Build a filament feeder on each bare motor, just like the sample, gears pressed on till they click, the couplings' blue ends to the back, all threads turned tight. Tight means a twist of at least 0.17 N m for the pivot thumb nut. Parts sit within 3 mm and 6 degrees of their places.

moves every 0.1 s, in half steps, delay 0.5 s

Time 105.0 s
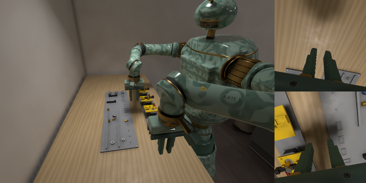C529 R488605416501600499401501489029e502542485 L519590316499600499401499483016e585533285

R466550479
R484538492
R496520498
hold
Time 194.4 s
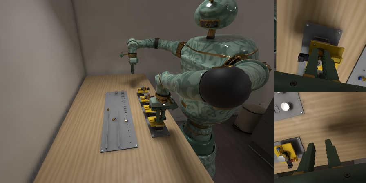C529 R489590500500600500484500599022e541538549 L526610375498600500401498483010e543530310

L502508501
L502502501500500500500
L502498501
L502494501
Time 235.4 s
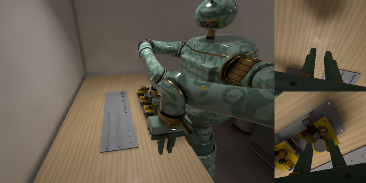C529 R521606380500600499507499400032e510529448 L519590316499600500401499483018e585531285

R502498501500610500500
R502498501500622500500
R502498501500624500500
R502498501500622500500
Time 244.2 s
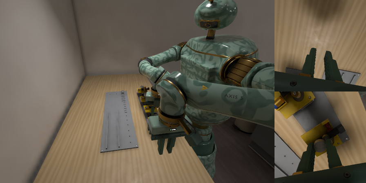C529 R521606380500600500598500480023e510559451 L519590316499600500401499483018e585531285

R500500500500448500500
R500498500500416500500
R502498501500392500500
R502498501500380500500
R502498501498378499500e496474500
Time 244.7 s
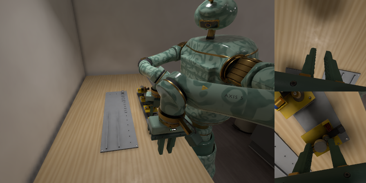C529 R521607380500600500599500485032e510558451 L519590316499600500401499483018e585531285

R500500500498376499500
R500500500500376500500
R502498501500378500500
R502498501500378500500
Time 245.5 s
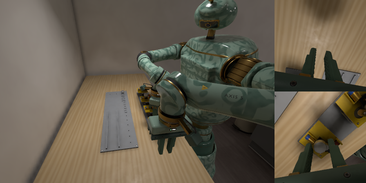C529 R521606380501600500520500598032e508546450 L519590316499600500401499483018e585531285

R502500501500378500500
R500498500500376500500
R500498500500378500500
R502498501500380500500
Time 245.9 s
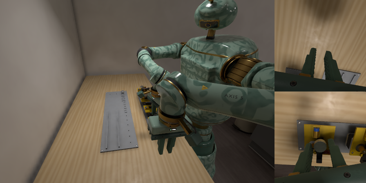C529 R521606380501600500438501578032e508540450 L519590316499600500401499483018e585531285

R502500501498378499500
R500498500498378499500
R500498500500378500500
R500498500500376500500e503488499
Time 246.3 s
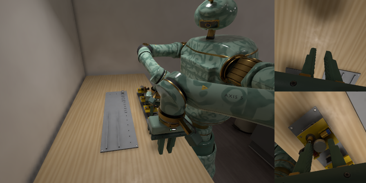C529 R521606380500600500400500502032e509535449 L519590316499600500401499483018e585531285

R500500500500376500500
R500500500500380500500
R500500500500400500500
R502498501500430500468
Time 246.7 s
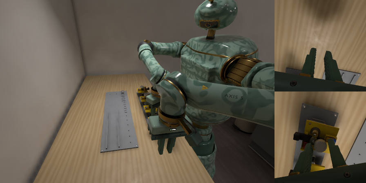C529 R521606380501600499434500425032e510531448 L519590316499600500401499483018e585531285

R502498501500484500500
R502498501500538500500
R502500501500584500500
R502500501500610500500
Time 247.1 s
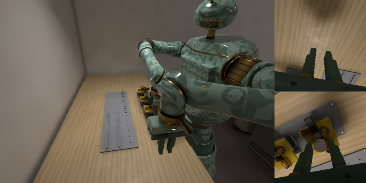C529 R521606380501600499515499401032e510529448 L519590316499600500401499483018e585531285

R502498501500620500500e494518506
R502498501500622500500
R502498501501622498500
R502498501501624498500
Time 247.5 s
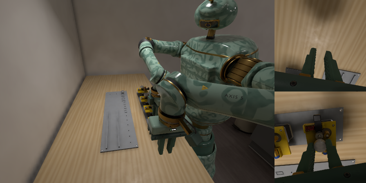C529 R521606380501600499515499401023e510529448 L519590316499600500401499483018e585531285

R502498501500624500500
R502498501500622500500
R502498501500624500500
R502498501500622500500e496528507
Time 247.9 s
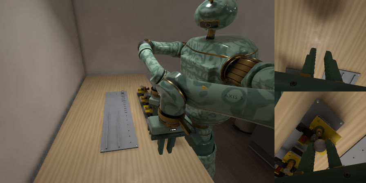C529 R521606380500600499435499424023e509533449 L519590316499600500401499483018e585531285

R500498500501622498500
R500498500501622498500
R500498500500624500500
R500498500500622500500
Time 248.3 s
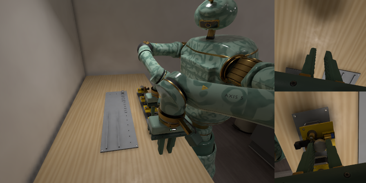C529 R521606380500600499400500502023e509536449 L519590316499600500401499483018e585531285

R500498500500622500500
R500498500500622500500
R500498500500622500500
R500498500500624500500
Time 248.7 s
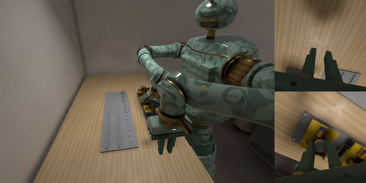C529 R521606380501600500438501579023e508542450 L519590316499600500401499483018e585531285

R500498500500622500500e504536502
R499498502500624500500
R499498502500620500500
R499498502501618498500
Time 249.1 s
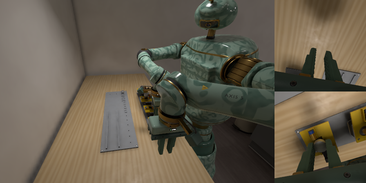C529 R521606380501600499521501598023e508547451 L519590316499600500401499483018e585531285

R499498502501600498500
R499498502500576500500
R501498503500542500500
hold
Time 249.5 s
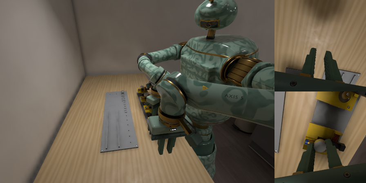C529 R521607380500600499589500546023e509554451 L519590316499600500401499483018e585531285

R501498503500502500500
hold
R501498503500498500510
R501498503500496500509
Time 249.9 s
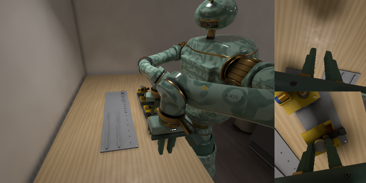C529 R521607380500600499599500483023e510559451 L519590316499600500401499483018e585531285

R502500501500492500500
R503500499500472500500
R503500499500446500500
R502500501500416500500
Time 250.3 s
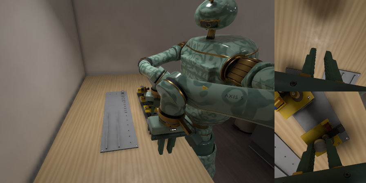C529 R521607380500600499598499479024e510559451 L519590316499600500401499483018e585531285

R500500500500392500500
R500498500500380500500
R502498501500378500500e496472500
R502498501500378500500
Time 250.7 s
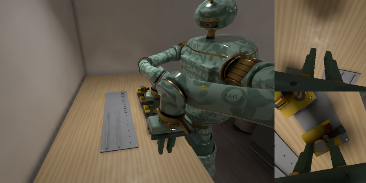C529 R521607380500600499600499493032e510557451 L519590316499600500401499483018e585531285

R501498503500378500500
R501498503500376500500
R502498501498378499500
R500500500498376499500
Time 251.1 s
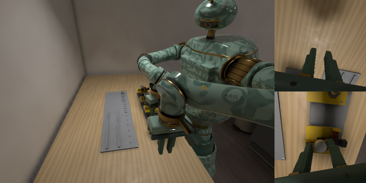C529 R521607380501600499576500565032e509551451 L519590316499600500401499483018e585531285

R500500500500378500500
R500498500499378502500
R502498501497378501500e500482500
R501498503498378499500
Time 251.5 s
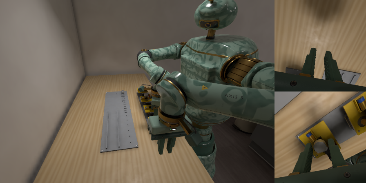C529 R521606380501600500499500600032e508544450 L519590316499600500401499483018e585531285

R499498502500378500500
R500498500500376500500
R501500498500378500500
R500500500500378500500
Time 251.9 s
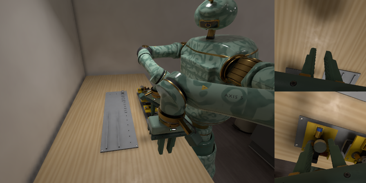C529 R521606380500600499422501563032e508539450 L519590316499600500401499483018e585531285

R500498500500378500500
R502498501500378500500
R502498501498376499500
R502500501498378499500e501494498
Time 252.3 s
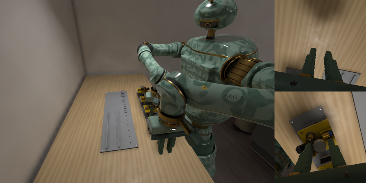C529 R521606380501600499402501480032e509534449 L519590316499600500401499483018e585531285

R500500500500382500500
R500498500500400500500
R500498500500428500468
R502500501500482500500
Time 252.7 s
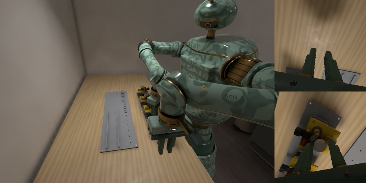C529 R521606380500600499453500412032e510530448 L519590316499600500401499483018e585531285

R502500501500538500500
R501500503500584500500
R501500503500610500500
R502500501500620500500
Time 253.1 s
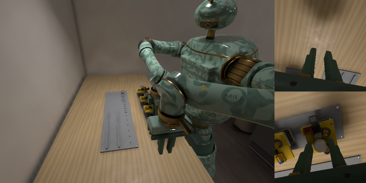C529 R521606380501600499528499404032e510529448 L519590316499600500401499483018e585531285

R502500501500622500500e495520504
R502500501500620500500
R502500501501622498500
R502500501501620498500
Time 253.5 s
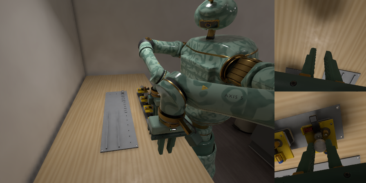C529 R521606380501600499495499400023e510530448 L519590316499600500401499483018e585531285

R502500501501622498500
R502500501501620498500
R502500501501622498500
R502500501500622500500e497528505
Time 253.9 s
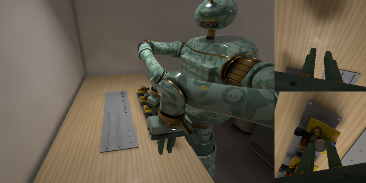C529 R521606380500600499421499439023e509533449 L519590316499600500401499483018e585531285

R500498500500620500500
R500498500500622500500
R500498500500620500500
R500498500500620500500
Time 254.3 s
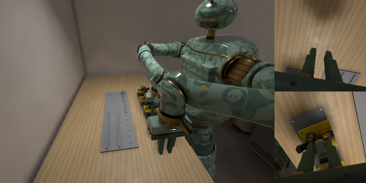C529 R521606380500600499402500522023e509537449 L519590316499600500401499483018e585531285

R500498500500622500500
R500498500500622500500
R500498500500622500500
R500498500500622500500e502538505
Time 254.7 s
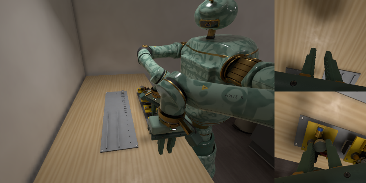C529 R521606380501600500453501588023e508542450 L519590316499600500401499483018e585531285

R502498501500622500500
R502500501500624500500
R500500500500620500500
R500500500500602500500
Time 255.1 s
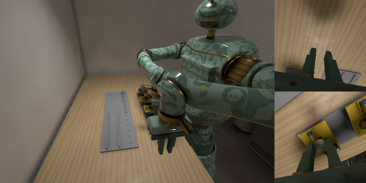C529 R521606380501600499537500593023e508548451 L519590316499600500401499483018e585531285

R500500500500578500500
R500502500500550500500
R500502500500526500500
R500502500500514500500
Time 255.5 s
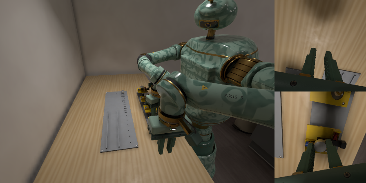C529 R521606380500600499595500532024e509555451 L519590316499600500401499483018e585531285

R500502500500508500500
hold
hold
R500502500500500500510
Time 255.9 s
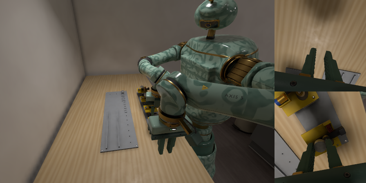C529 R521606380500600499599500485023e510558451 L519590316499600500401499483018e585531285

hold
hold
R502498501
hold
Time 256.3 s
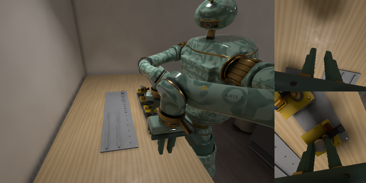C529 R521606380500600499598499480023e510558451 L519590316499600500401499483018e585531285

hold
hold
R501486503
R497472505500496500500
R489476521500480500500
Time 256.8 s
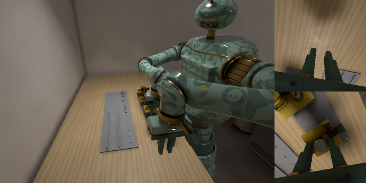C529 R521607380500600499598499480033e510558451 L519590316499600500401499483018e585531285

R477488542500458500500
R462496571500430500500
R447498594500408500500
R440498609500394500500
R437498614500388500500
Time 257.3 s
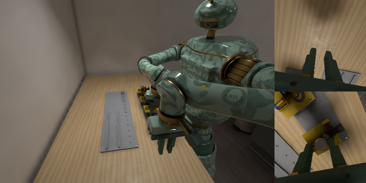C529 R520603381500600499598499482033e509556453 L519590316499600500401499483018e585531285

R437498614500386500500
R437500614500386500500
R435500617502384501500
R437500614502386501500
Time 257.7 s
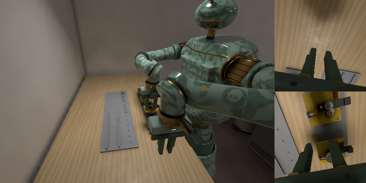C529 R512602397500600499594500535033e503550472 L519590316499600500401499483018e585531285

R436498616502384501500
R435498617500384500500
R436498616500384500500
R434500615500384500500
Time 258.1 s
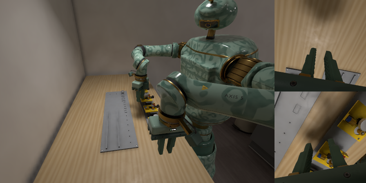C529 R499602420501600498538501592033e503542495 L519590316499600500401499483018e585531285

R436506611501386503500
R441514607501392503500
R452536590502410501500
R463554564500434500500
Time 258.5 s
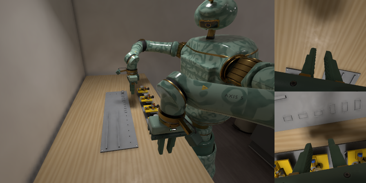C529 R486602445501600499458502591033e509535514 L519590316499600500401499483018e585531285

R478554536500460500500
R492538514502482501500
R501518503
hold
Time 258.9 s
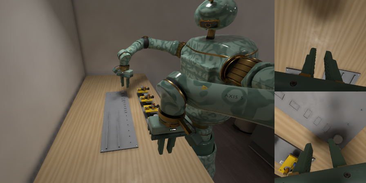C529 R473604468500600499406500535033e515534524 L519590316499600500401499483018e585531285

hold
hold
R499504497
R499512497499500502500
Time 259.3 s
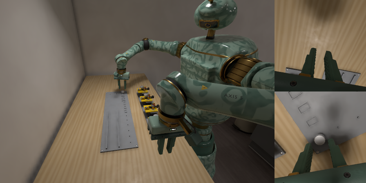C529 R469614475500600500401500510033e515537525 L519590316499600500401499483018e585531285

R501518498
R502518501
R502516501
R500512500
R500508500
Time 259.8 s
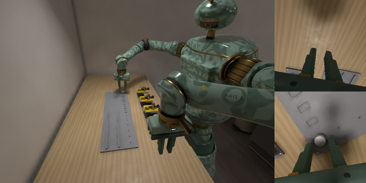C529 R469615474500600500401500511033e515538524 L519590316499600500401499483018e585531285

R502506501
hold
hold
R500498500498500499480
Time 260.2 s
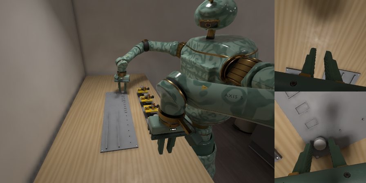C529 R469619474499600500401500511033e515540524 L519590316499600500401499483018e585531285

hold
R500500500500500500500
hold
hold
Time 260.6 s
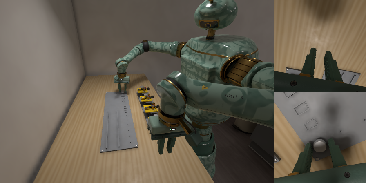C529 R469620474499600500401499511033e515540524 L519590316499600500401499483018e585531285

hold
hold
R503482499
R505458496500496500500
